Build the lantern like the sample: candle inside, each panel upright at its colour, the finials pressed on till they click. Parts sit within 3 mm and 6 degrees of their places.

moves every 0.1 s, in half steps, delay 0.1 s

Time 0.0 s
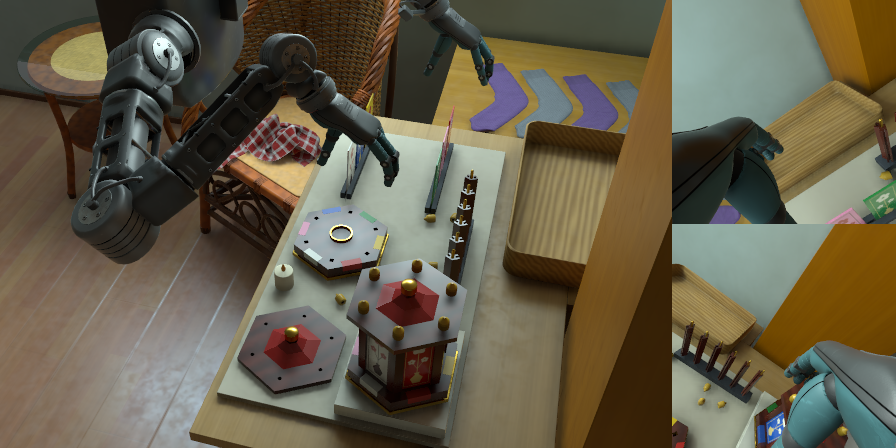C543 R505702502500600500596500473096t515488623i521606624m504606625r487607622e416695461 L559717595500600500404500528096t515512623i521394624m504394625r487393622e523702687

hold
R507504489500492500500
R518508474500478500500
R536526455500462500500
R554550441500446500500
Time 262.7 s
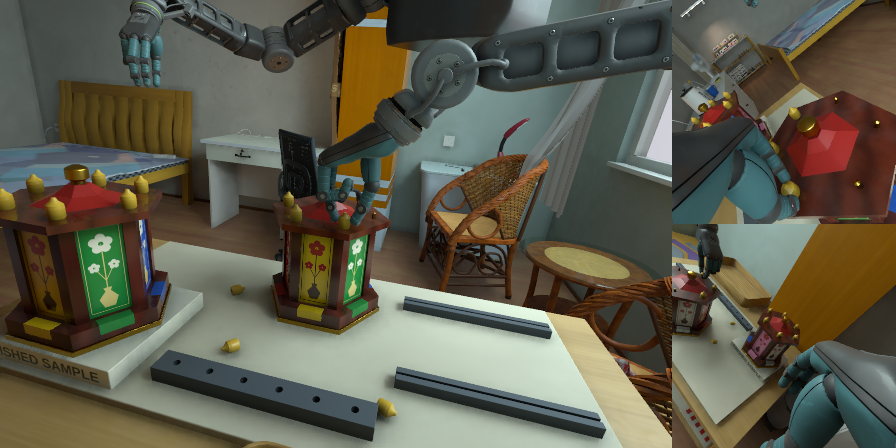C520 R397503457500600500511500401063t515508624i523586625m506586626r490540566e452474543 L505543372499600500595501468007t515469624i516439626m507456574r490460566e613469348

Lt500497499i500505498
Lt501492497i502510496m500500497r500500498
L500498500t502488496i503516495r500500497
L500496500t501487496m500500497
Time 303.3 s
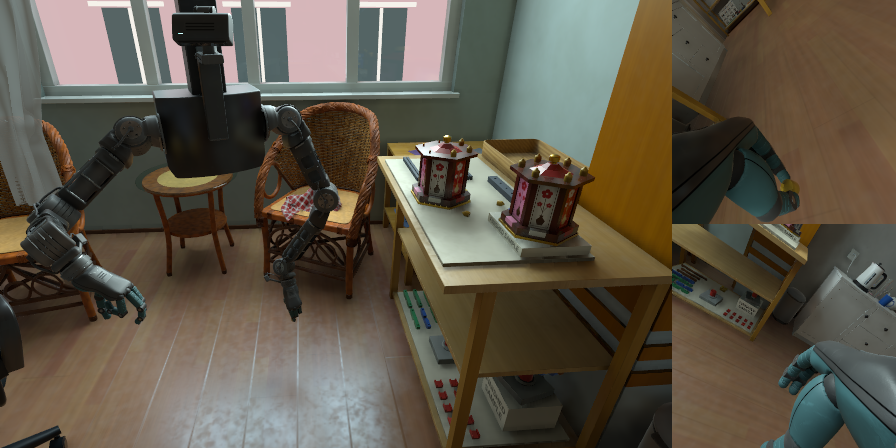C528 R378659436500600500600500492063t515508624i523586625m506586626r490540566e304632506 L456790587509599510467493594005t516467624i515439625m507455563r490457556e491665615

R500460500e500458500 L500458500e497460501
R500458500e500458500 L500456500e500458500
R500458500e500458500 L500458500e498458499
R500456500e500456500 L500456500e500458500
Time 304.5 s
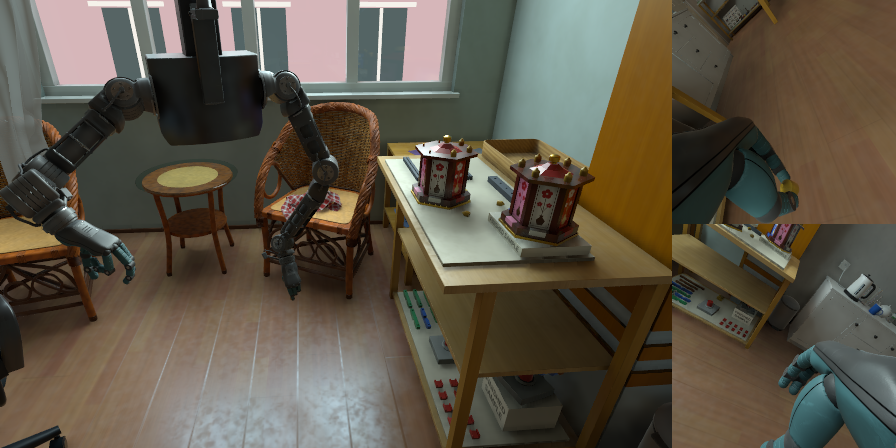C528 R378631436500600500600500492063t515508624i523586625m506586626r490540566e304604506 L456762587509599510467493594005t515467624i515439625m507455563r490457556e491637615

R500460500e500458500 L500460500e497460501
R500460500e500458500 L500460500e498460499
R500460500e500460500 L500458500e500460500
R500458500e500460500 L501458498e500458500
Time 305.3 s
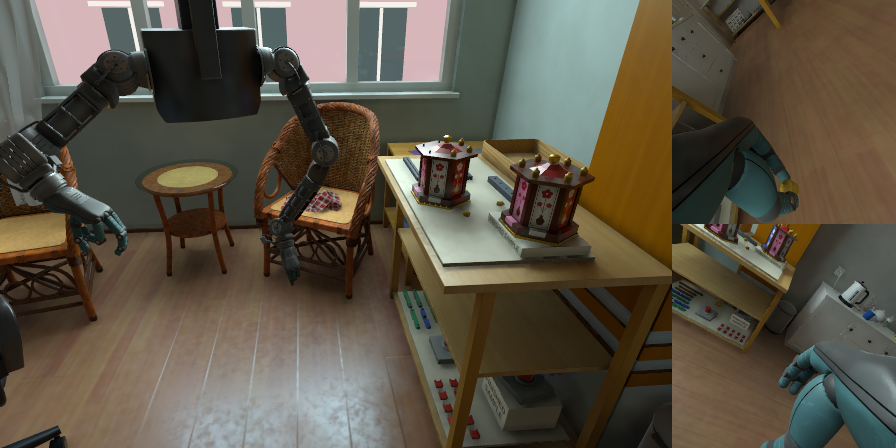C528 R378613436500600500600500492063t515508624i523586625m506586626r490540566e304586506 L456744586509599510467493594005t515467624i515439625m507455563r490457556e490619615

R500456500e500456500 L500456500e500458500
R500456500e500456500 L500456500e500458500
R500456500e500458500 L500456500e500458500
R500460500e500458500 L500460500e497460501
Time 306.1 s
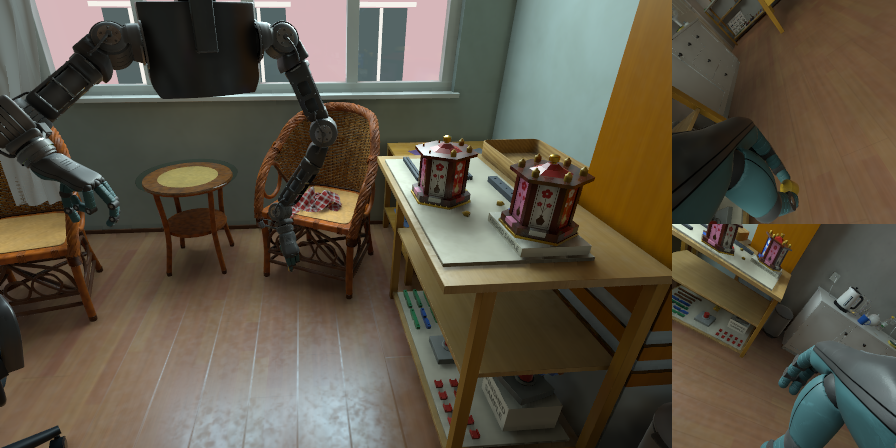C528 R378596436500600500600500492063t515508624i523586625m506586626r490540566e304568506 L456727586509599510467493594005t515467624i515439625m507455563r490457556e489601614

R500490500 L499490502e500492500
hold
hold
hold
hold
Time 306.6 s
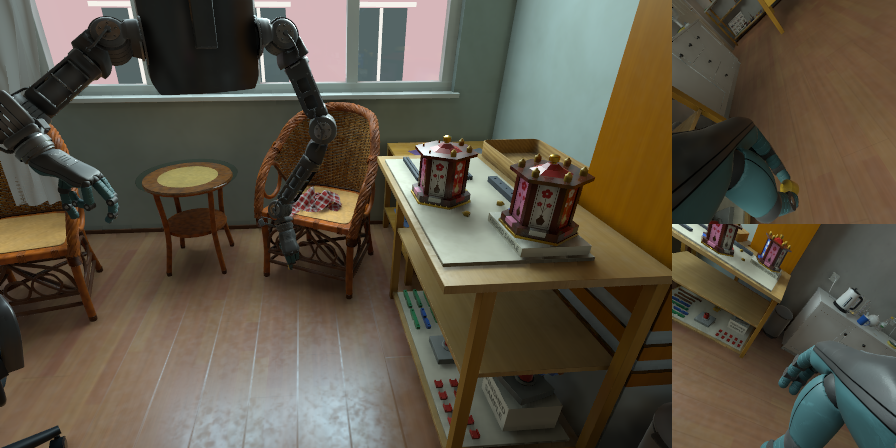C528 R378595436500600500600500492063t515508624i523586625m506586626r490540566e304565506 L456726587509599510467493594005t515467624i515439625m507455563r490457556e489598614

R500496500 L501496498
R500488500e500490500 L500488500e500490500
R500476500e500478500 L502476501e499476502
R500464500e500464500 L502464501e497464501
R500454500e500456500 L500454500e502456501
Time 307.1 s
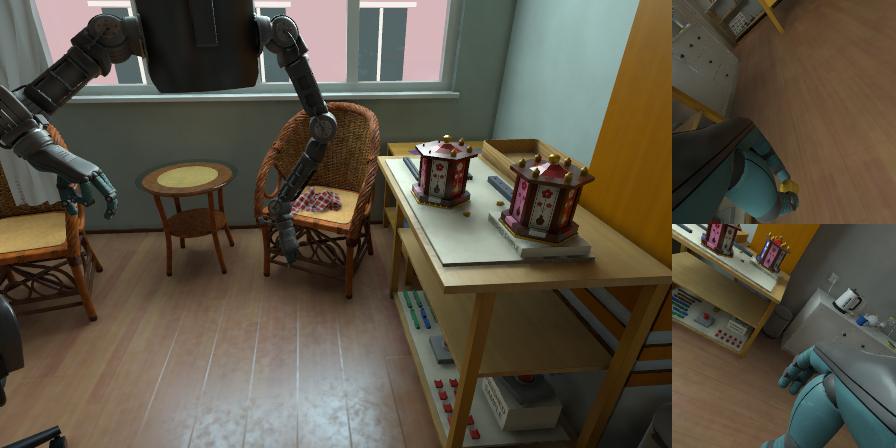C528 R378592436500600500600500492063t515508624i523586625m506586626r490540566e304563506 L456723587509599510467493594005t515467624i515439625m507455563r490457556e489596614

R500444500e499452497 L500444500e510452502
R500446500e499454497 L501446498e510454502
R502454501e501458498 L501454498t502486496e503458499
R500460500e500460500 L500460500e498460499
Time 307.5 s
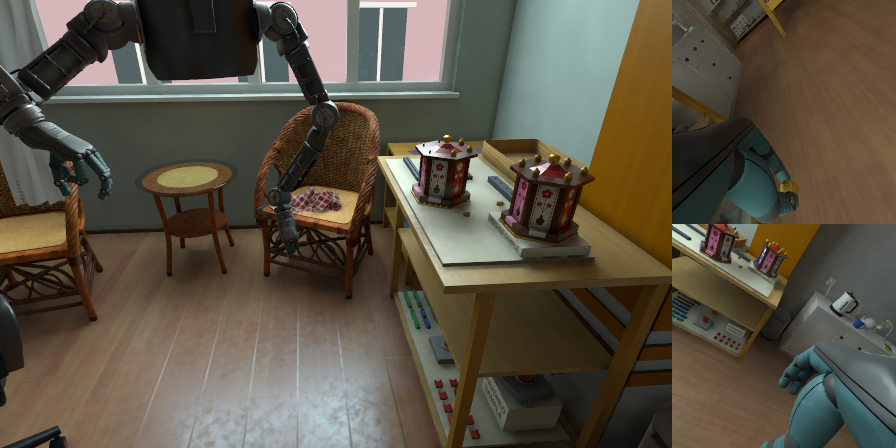C528 R378581436500600500600500492063t515508624i523586625m506586626r490540566e304553506 L456712587509599510467493594005t515467624i515439625m507455563r490457556e491585615

R500460500e500460500 L499460502e498460499
R500462500e500460500 L500460500e498460499
R500460500e500458500 L498458499e498460499
R500460500e500458500 L498458499e498460499
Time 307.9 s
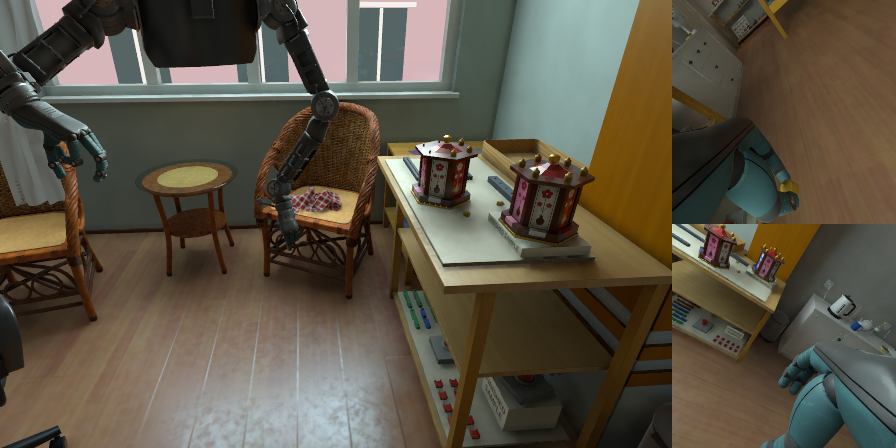C528 R378572436500600500600500492063t515508624i523586625m506586626r490540566e304544506 L456703587509599510467493594005t516467624i516440625m507455563r490457556e491576615

R500458500e500458500 L500460500e497460501
R500458500e500458500 L502460501e497460501
R500464500e499460502 L500464500e494460499
R500476500e499466502 L500474500e486468496
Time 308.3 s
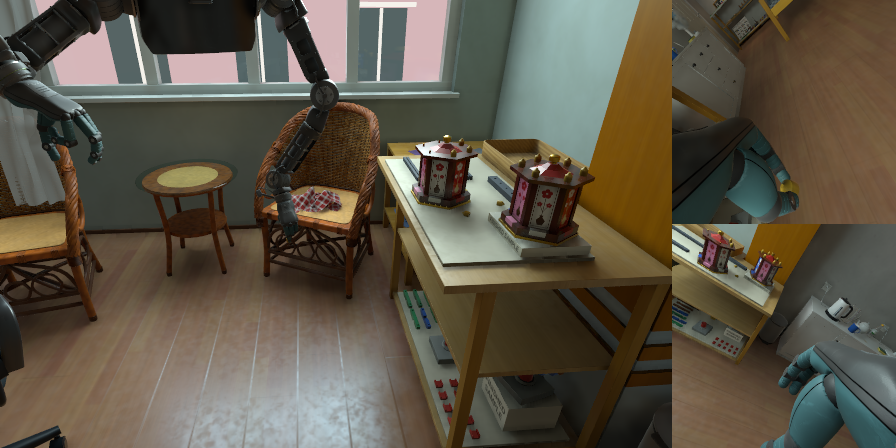C528 R378563436500600500600500492063t515508624i523586625m506586626r490540566e304535506 L456694587509599510467493594005t516467624i516440625m507455563r490457556e490567615

R500490500
hold
hold
R500496500
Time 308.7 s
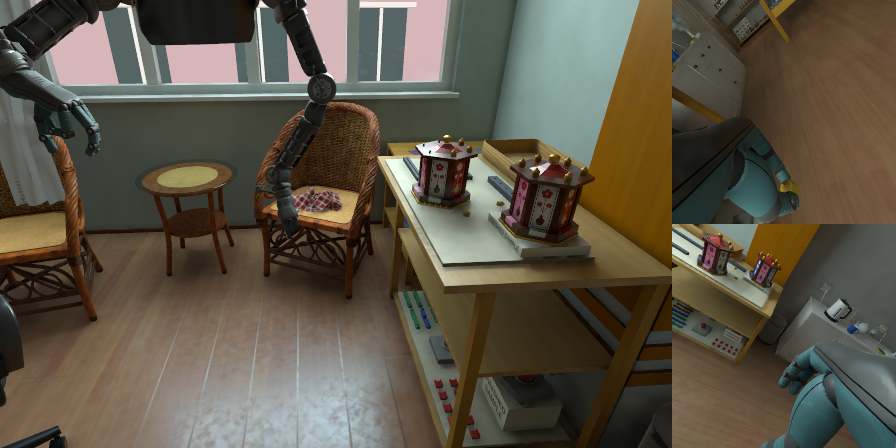C528 R378560436500600500600500492063t515508624i523586625m506586626r490540566e304530506 L456691587509599510467493594005t516467624i516440625m507455563r490457556e489563614

hold
hold
L501498498500498500500
L504496495500496500500
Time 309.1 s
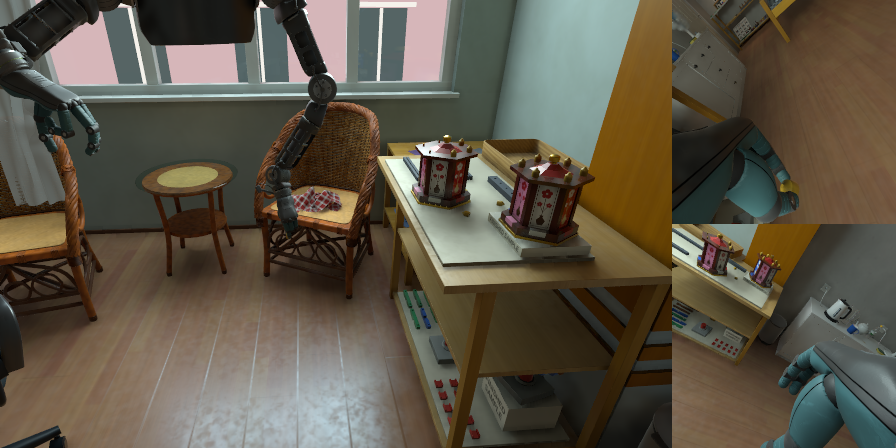C528 R378559436500600500600500492063t515508624i523586625m506586626r490540566e304530506 L456691587509599510467493594005t516467624i516440625m507455563r490457556e489563614

L510494489498492499500
L515490483498488499500e509496509
L522486477500486500500e514494513
L529482472500482500500e518492513
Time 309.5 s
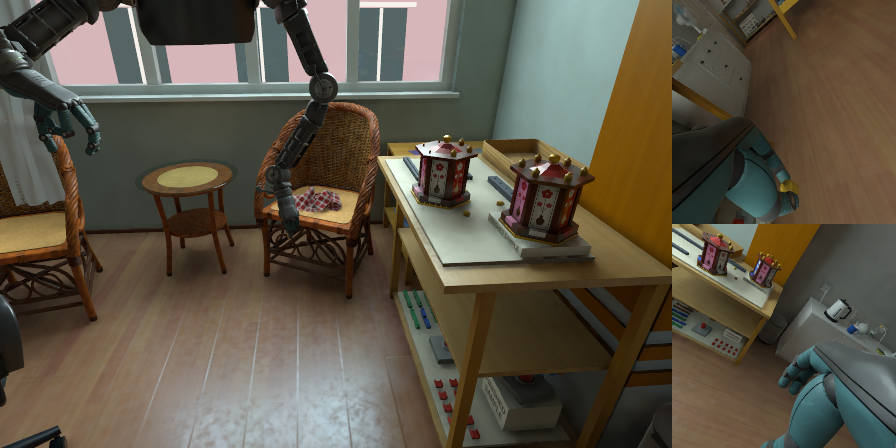C528 R378559436500600500600500492063t515508624i523586625m506586626r490540566e304530506 L458690584508599510461494592005t516467624i516440625m507455563r490457556e490563615

L537478464498478499500e520490514
L541474460498476499500e521488517
L550468455498474499500e524486520
L559462451498472499500e525484521
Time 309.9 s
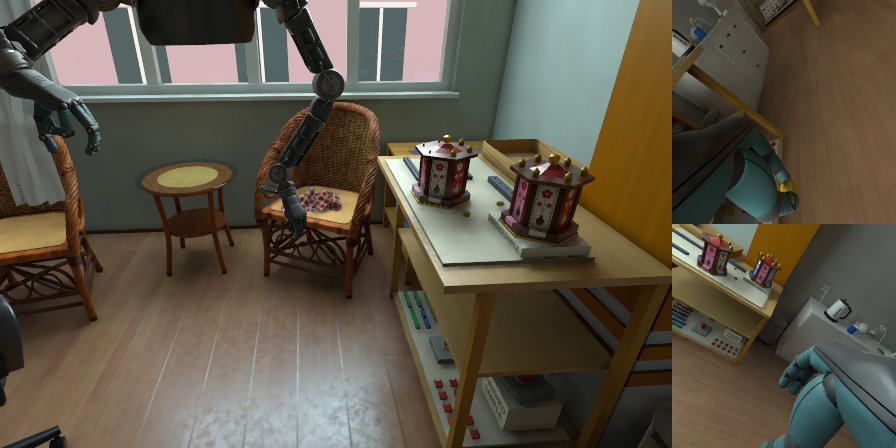C528 R378559436500600500600500492063t515508624i523586625m506586626r490540566e304530506 L465685577507599511447495585005t516467624i516440625m507455563r490457556e494561618

L569456449498472499500e526482524
L579450447498472499500e526482524
L587444444499472497500e526480524
L591434444499472497500e526480525
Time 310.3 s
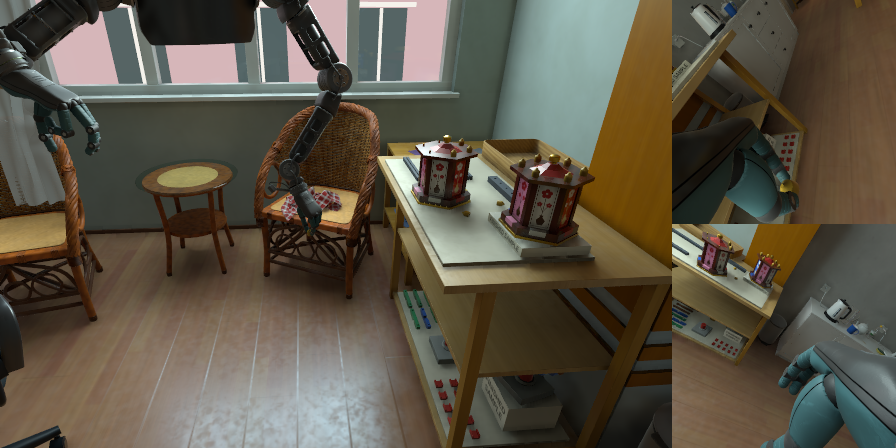C528 R378559436500600500600500492063t515508624i523586625m506586626r490540566e304530506 L480675566505599511431495572005t516467624i516440625m507455563r490457556e500557623

L595426444498474499500e526478525
L601418446498476499500e526476524
L605410448499478497500e525476521
L605402452499480497500e525476518
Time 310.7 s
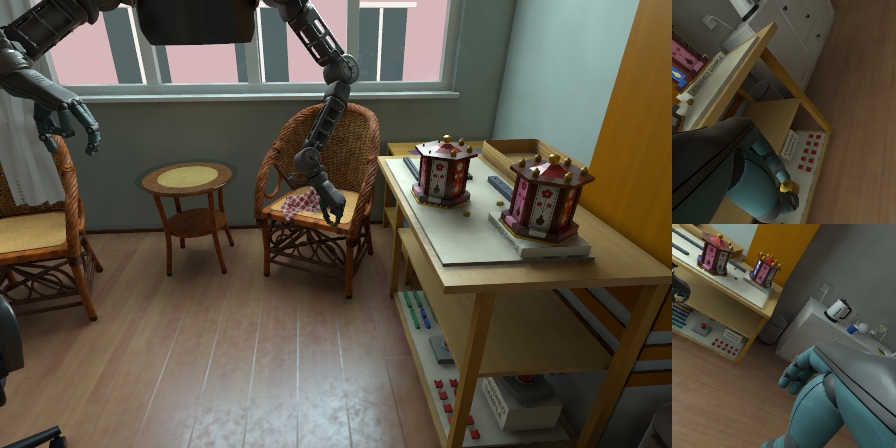C528 R378559436500600500600500492063t515508624i523586625m506586626r490540566e304530506 L500660554503599511418496557005t516467624i516440625m507455563r490457556e506552628

L603394456499482497500e523474517
L599388460499486497500e522474515
L594386465498490499500e523474513
L589384471498492499500e523474513
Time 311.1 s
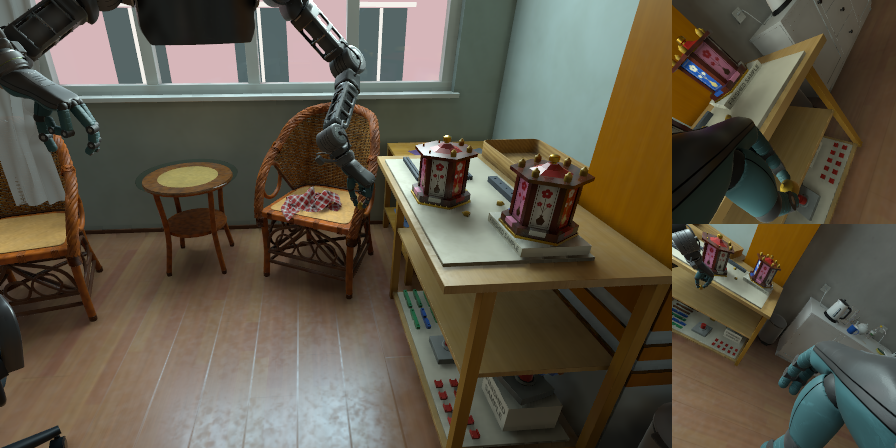C528 R378559436500600500600500492063t515508624i523586625m506586626r490540566e304530506 L522637544503599511411498545005t516467624i516440625m507455563r490457556e511546632

L580386476499494497500e520476509
L569390482e519478507
L560394486e517478506
L553402490499500497500e515480505
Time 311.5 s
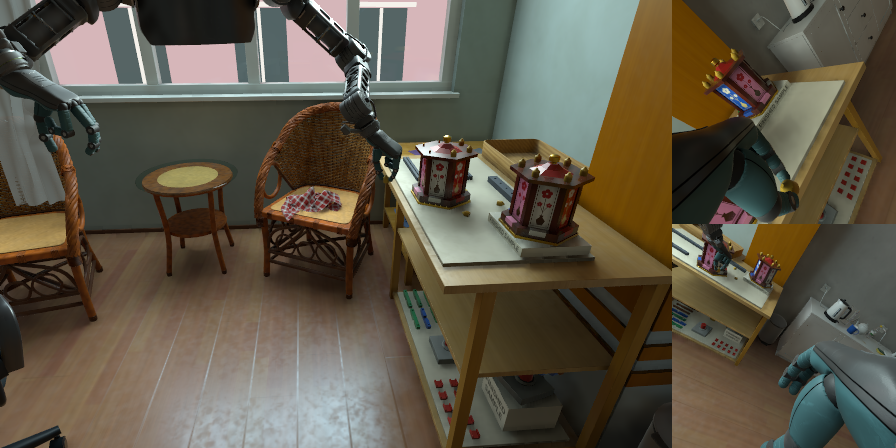C528 R378559436500600500600500492063t515508624i523586625m506586626r490540566e304530506 L540612539503599510409499542005t516467624i516440625m507455563r490457556e516541634

L544412492e514482504
L533426496500502500500e510484502
L526440497500502500500e508486502
L517458497e506490501
